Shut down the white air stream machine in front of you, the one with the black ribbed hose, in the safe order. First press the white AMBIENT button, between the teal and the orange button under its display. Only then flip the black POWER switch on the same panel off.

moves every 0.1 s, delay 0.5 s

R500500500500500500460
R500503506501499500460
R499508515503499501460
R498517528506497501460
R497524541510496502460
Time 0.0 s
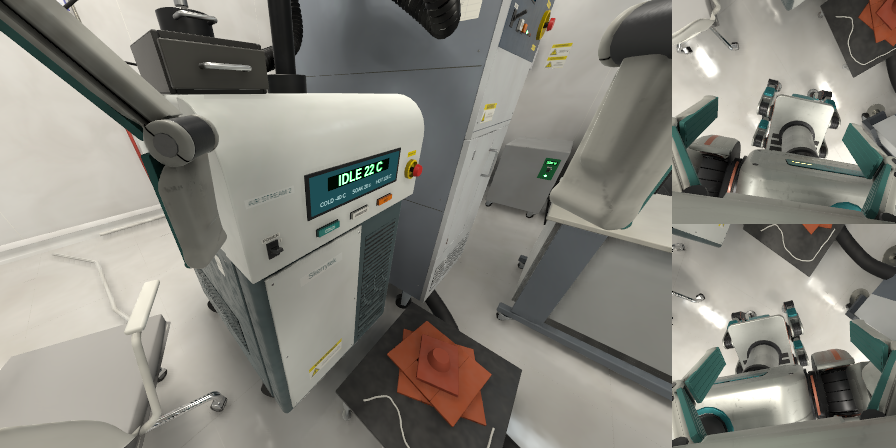C531 R547513270500600500600500501144e620490268 L463521273500600500600500501144e388494274

R497529551512495502460
R497532557514495503460
R496533559514494503460e508530518
R495534560515494503460
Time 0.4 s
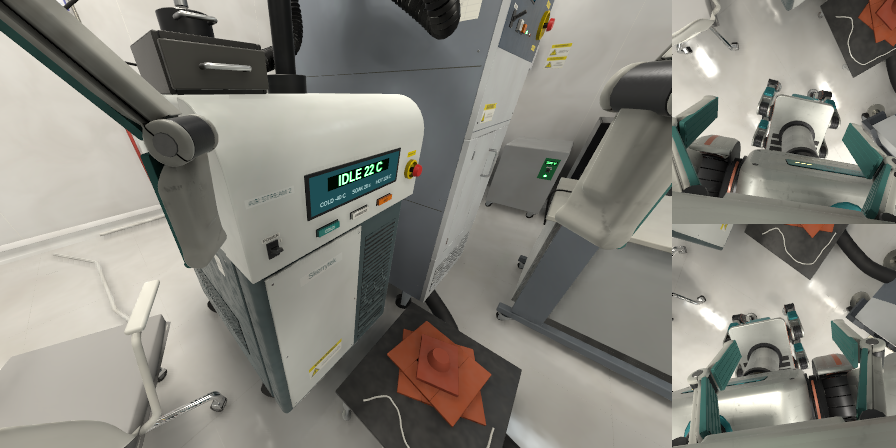C531 R547515275499600503600501502096e620492269 L463521273500600500600500501144e388494274

R494534561515494503471
R495534561515494503500
R494533560515494503500
R493534560515494503500
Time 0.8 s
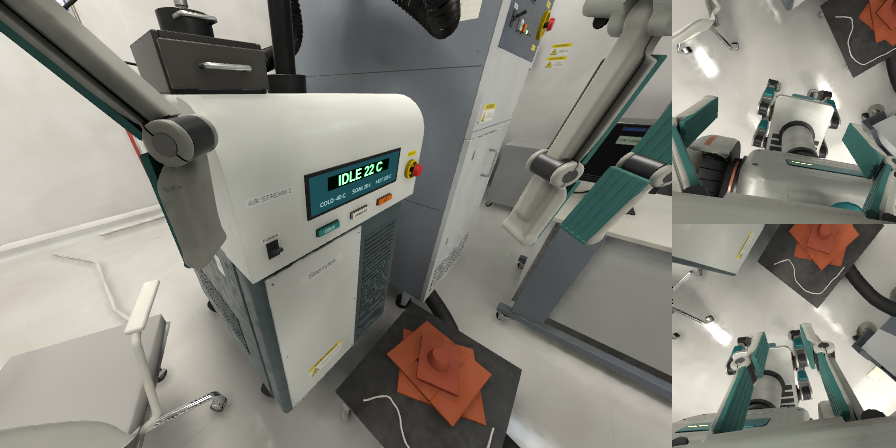C531 R545526293496598517600503509029e623500274 L463521273500600500600500501144e388494274

R492534561515494504500
R491534561515494504500
R490533560515494504500e502540513
R488533560515494503500
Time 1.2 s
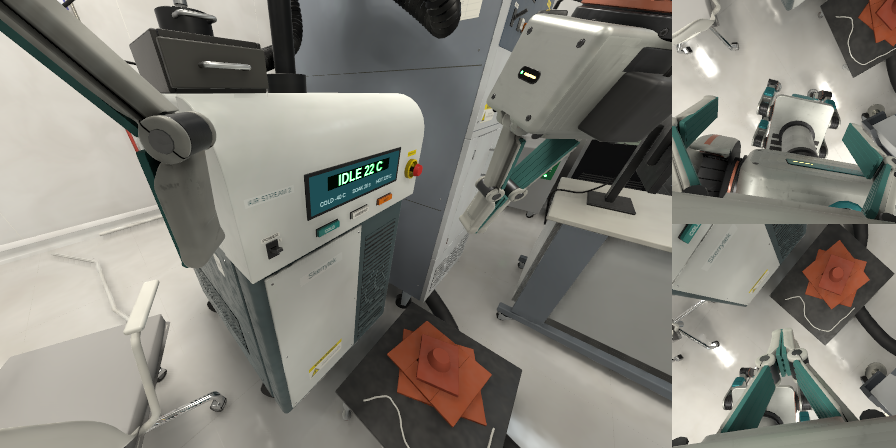C531 R543538314491594533599504517000e625510279 L463521273500600500600500501144e388493274

R486533560515494503500
R484533560515494503500e497532510
R481533559515494503500e494528510
R477531558515494504500e491522510
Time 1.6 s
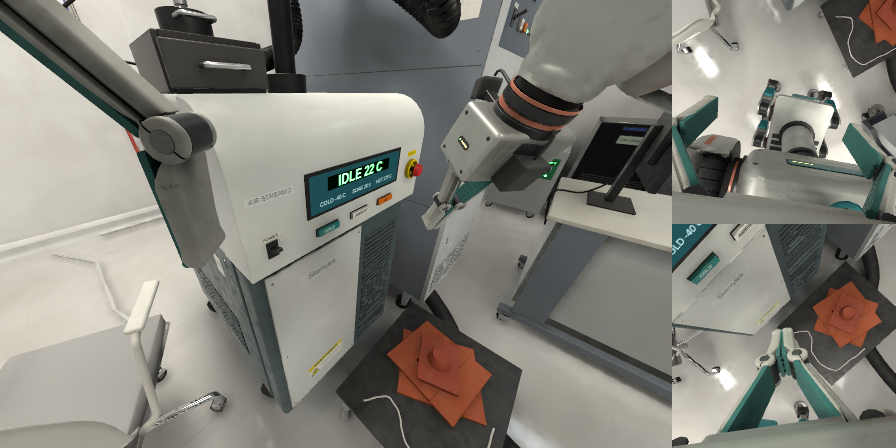C531 R540550335484587547597504524000e627523284 L463521273500600500600500501144e388493274

R475528553515495504500e488520511
R474525547514495503500
R476520538511496502500e485516511
R479515528e484506510
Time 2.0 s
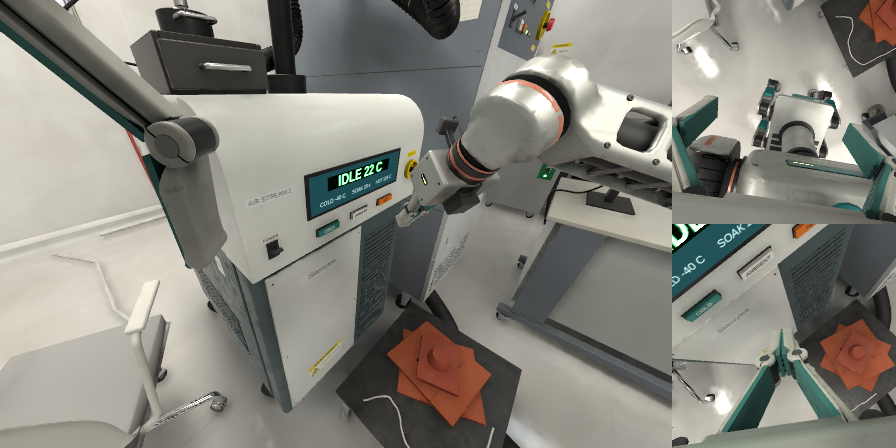C531 R535561356478577560595503532000e625534288 L463521273500600500600500501144e388494274

R485508518e488498507
Re494497503
hold
hold
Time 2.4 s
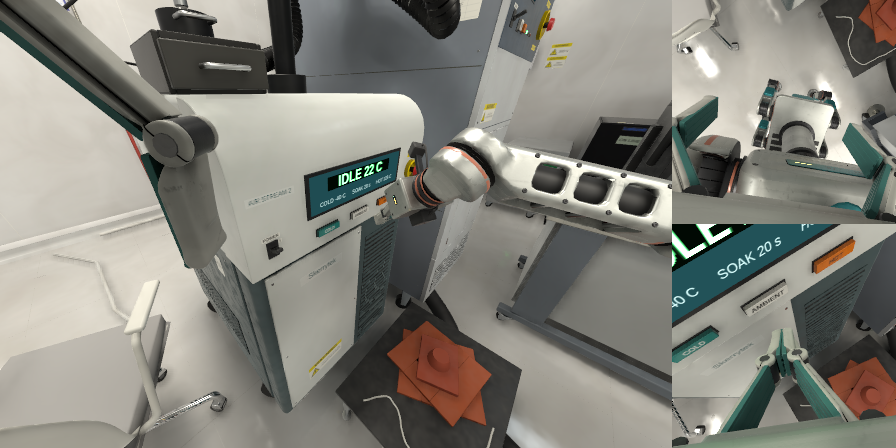C531 R525571374471566569592500538000e620541292 L463521273500600500600500501144e388494274

R500500500
hold
R498501504
R494501510
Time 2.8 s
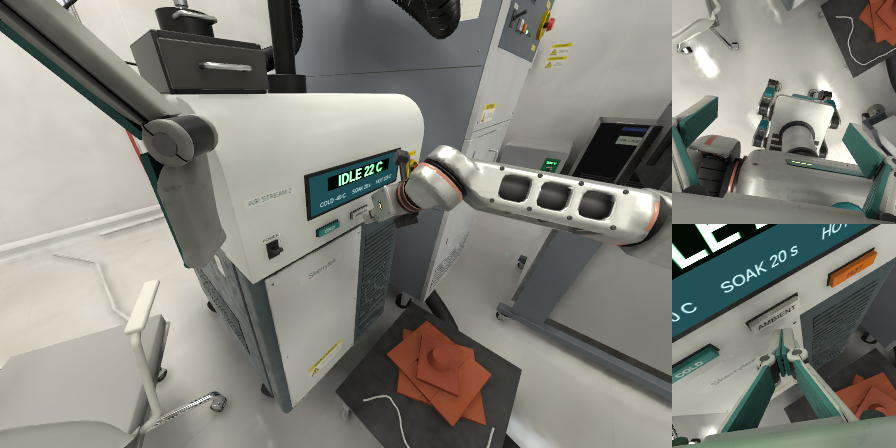C531 R522573377471565570592500539000e617540294 L463521273500600500600500501144e388494274

R491501513
R492500512
R494500508
R495499506
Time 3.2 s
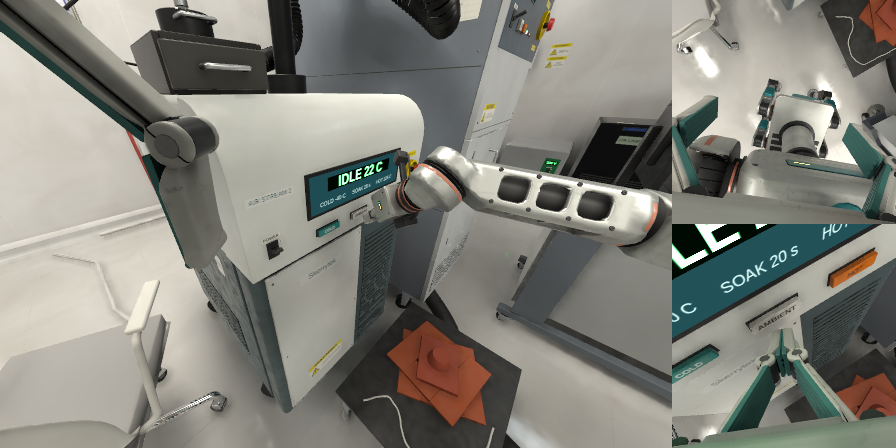C531 R522573378471565571592500538000e616540294 L463521273500600500600500501144e388494274

hold
R496499504501500501500
R497499504
hold
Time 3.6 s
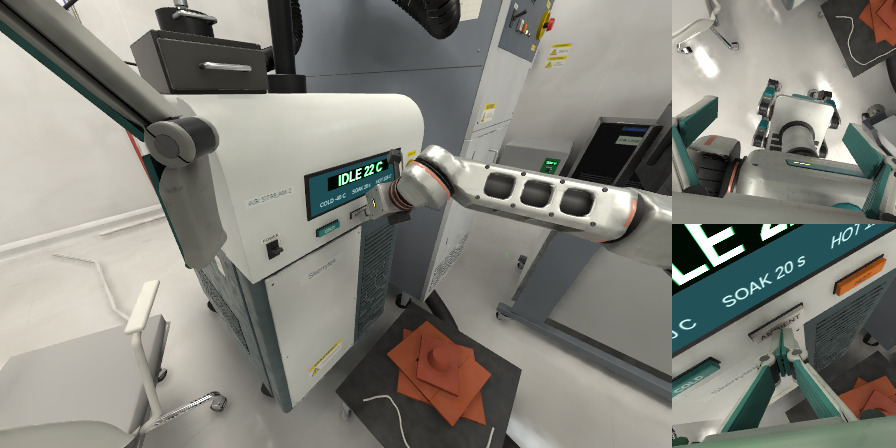C531 R520573381471565570592500539000e613540296 L463521273500600500600500501144e388494274

hold
R502499498
R505497489501499500500
R499490475501495501500
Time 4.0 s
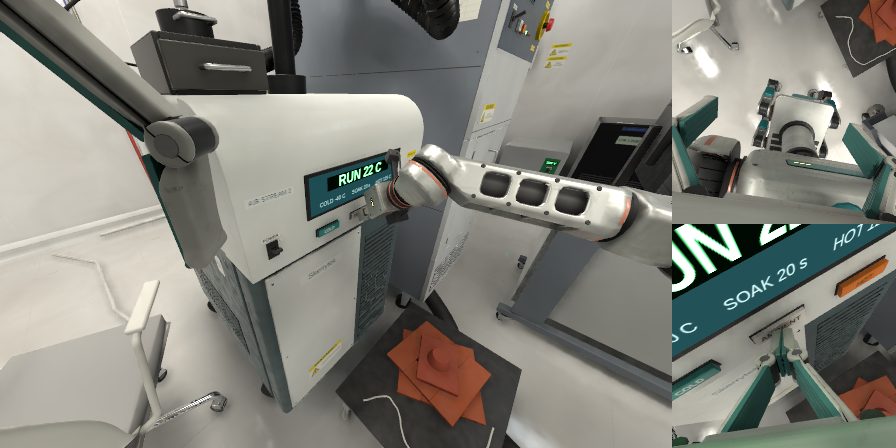C531 R519573382471565570592500538000e612541297 L463521273500600500600500501144e388494274

R488483461502490501500
R475478453502486502500
R465476450502484502500
R457475451502483502500
R453474452502482502500
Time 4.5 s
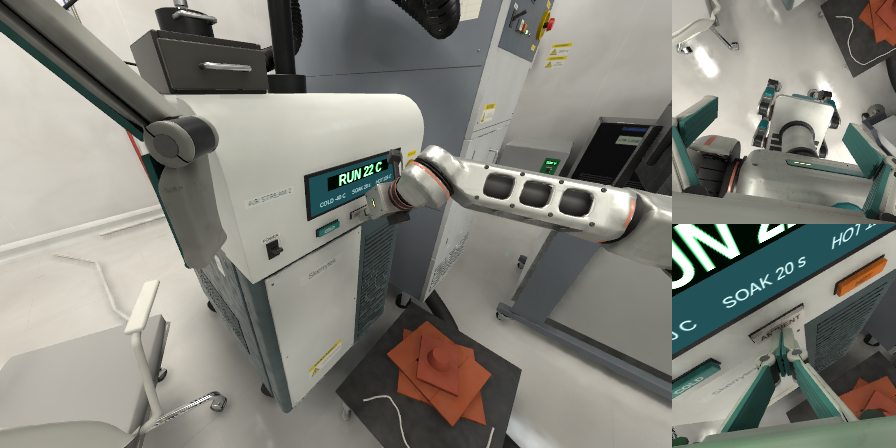C531 R520573379470564570592500539000e615540295 L463521273500600500600500501144e388494274

R450477453502482502500
R448479454502482502500
R448484457502483502500
R448487461502484502500
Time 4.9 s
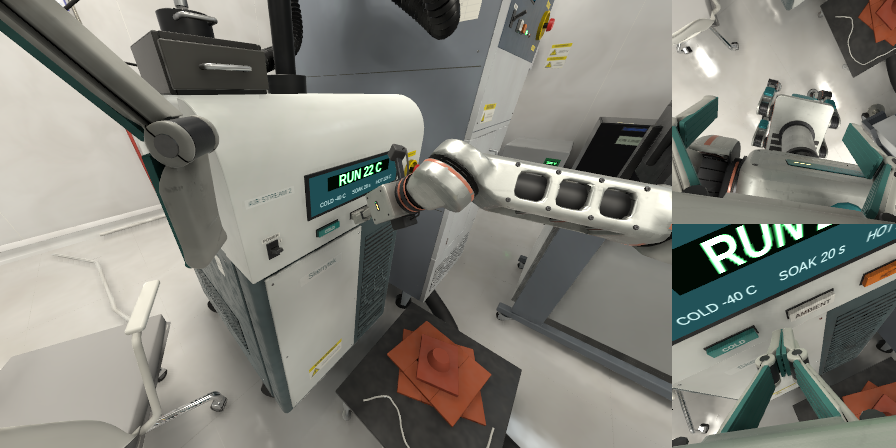C531 R512565364458562566585501553000e618537293 L463521273500600500600500501144e388494274

R452495467501486502500
R458502474501489502500
R469510482501493501500
R481515490
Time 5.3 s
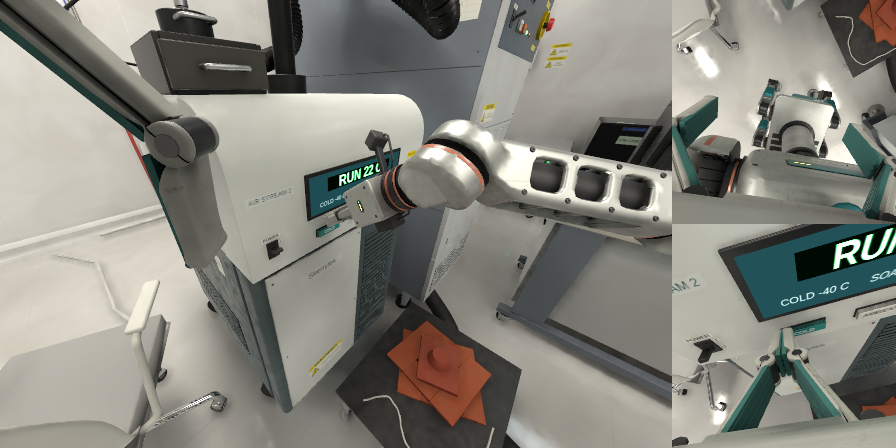C531 R494557348443559558572500570000e612534296 L463521273500600500600500501144e388494274

R490518495
R496521498
R498521499
R499518499
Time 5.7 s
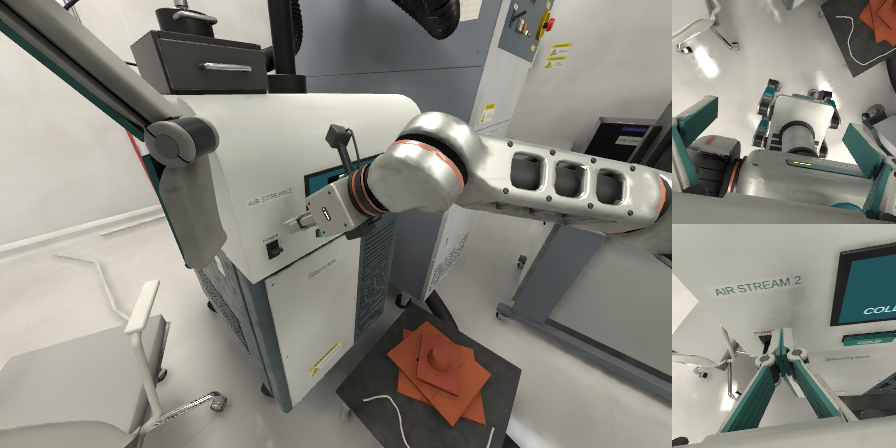C531 R478556336434557549560500580000e603535300 L463521273500600500600500501144e388494274

R500513500
hold
hold
hold
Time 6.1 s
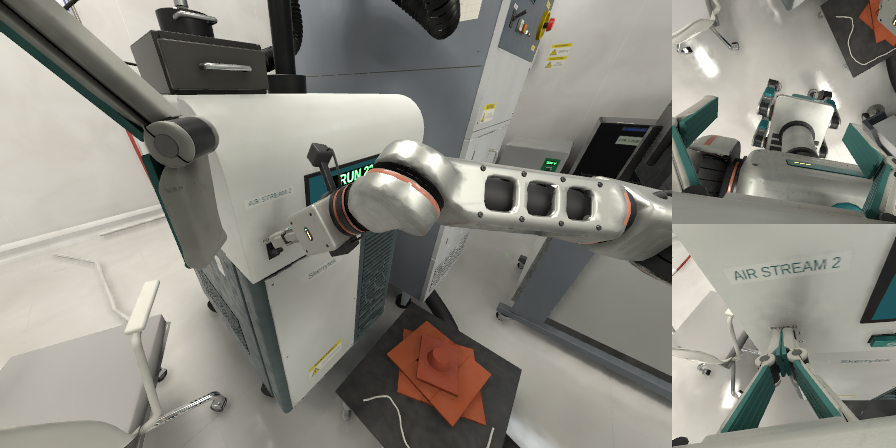C531 R474562335433556548559500581000e601539301 L463521273500600500600500501144e388494274

hold
R509496492499500499500
R519491484498500498500
R532482476496500497500e525485489
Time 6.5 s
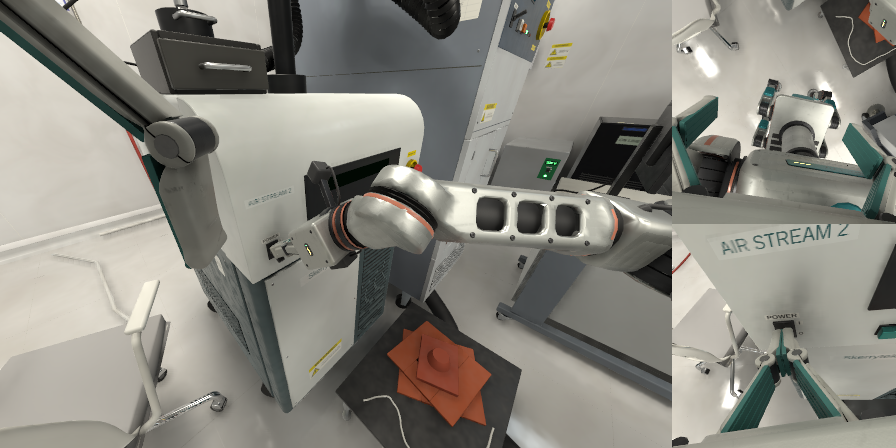C531 R474566334433556548558500581000e602541301 L463521273500600500600500501144e388494274

R539477473495500496540
R542474475495500495540
R540474478496500495540
R533476483496500496540
R526481487497500497540
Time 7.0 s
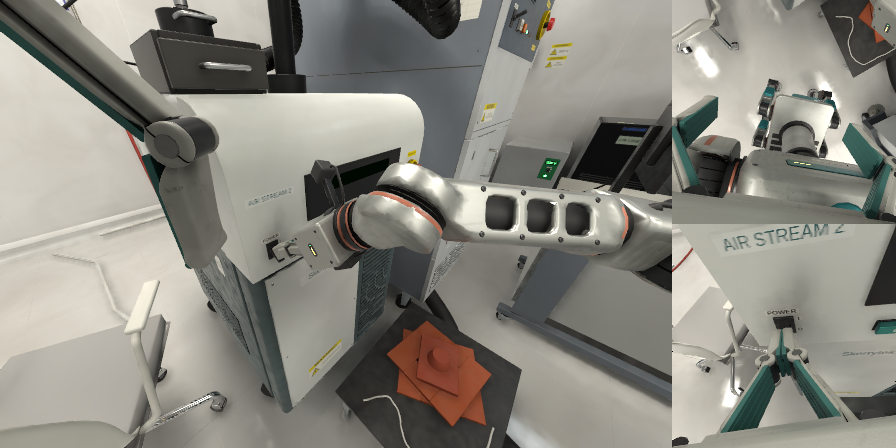C531 R478564331434558548559500581000e606538299 L463521273500600500600500501144e388494274

R516488493498500498540
R508494497499499499540
R502498499499499499540
R500500500500500499540
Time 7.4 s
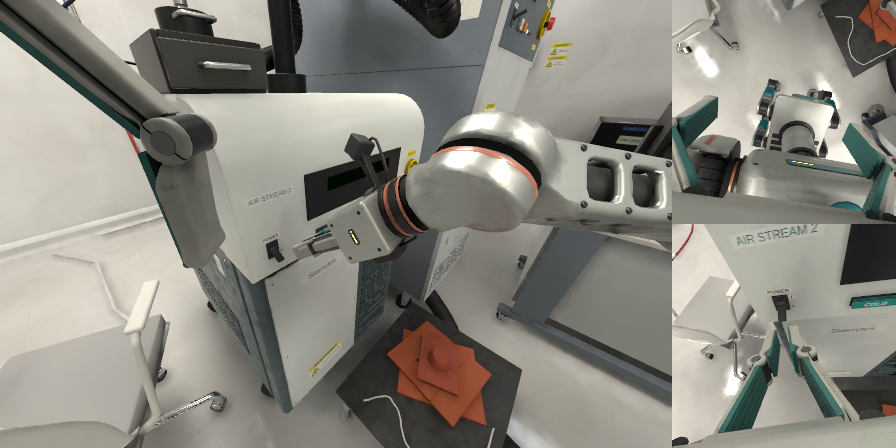C531 R493554322437564545559501581043e617530293 L463521273500600500600500501144e388493274

R500500500500500500534
hold
hold
hold
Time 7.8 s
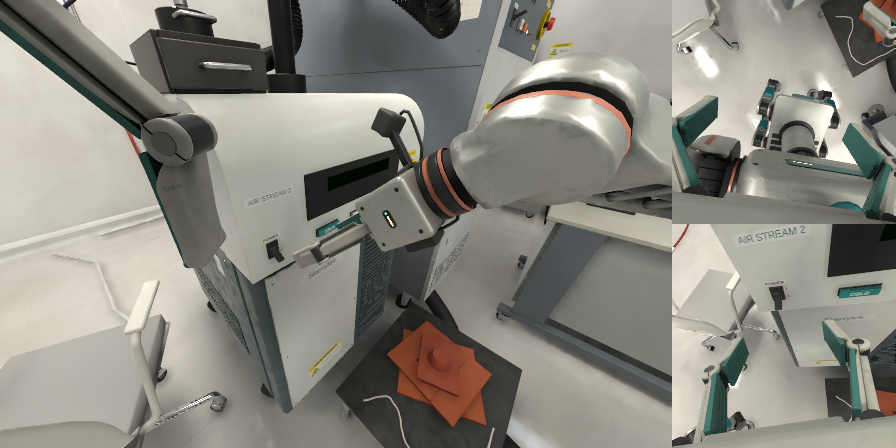C531 R498551320438565543559502581101e620528290 L463521273500600500600500501144e388493274

hold
hold
hold
hold
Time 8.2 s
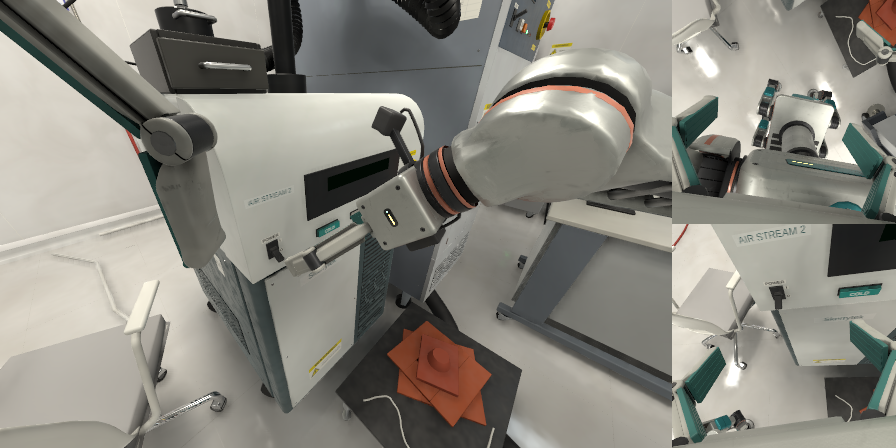C531 R498551320438566543558502581144e620528290 L463521273500600500600500501144e388493274

hold
hold
hold
hold
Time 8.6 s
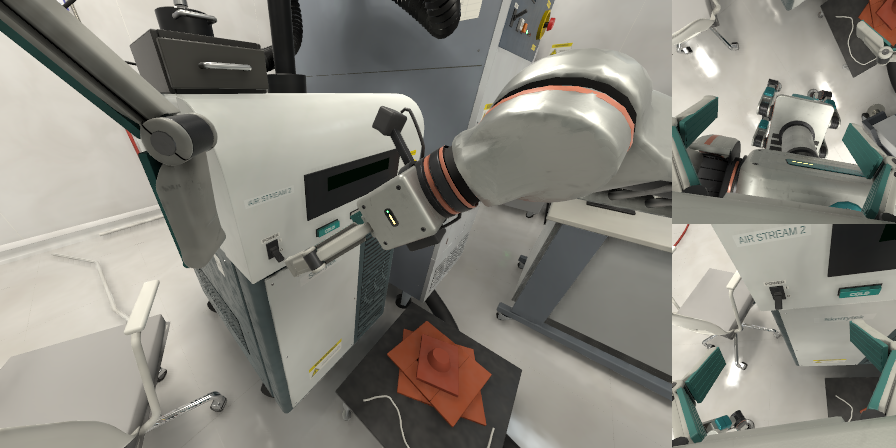C531 R498551320438566543558502581144e620528290 L463521273500600500600500501144e388493274

hold
hold
hold
hold
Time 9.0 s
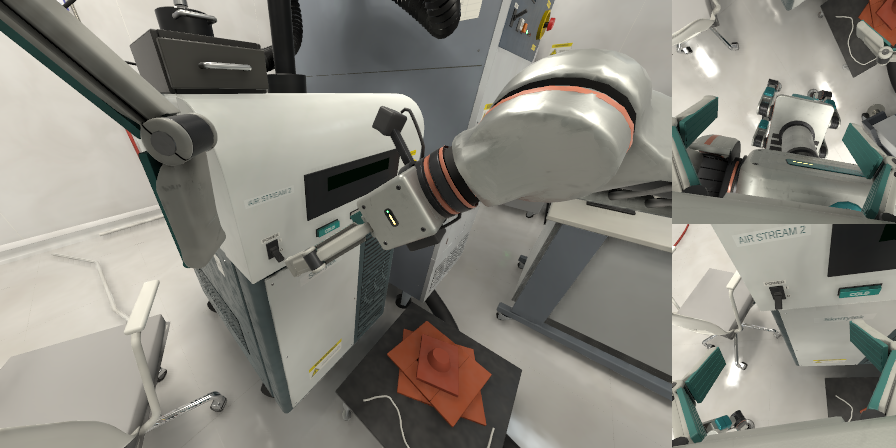C531 R498551320438566543558502581144e620528290 L463521273500600500600500501144e388493274

done
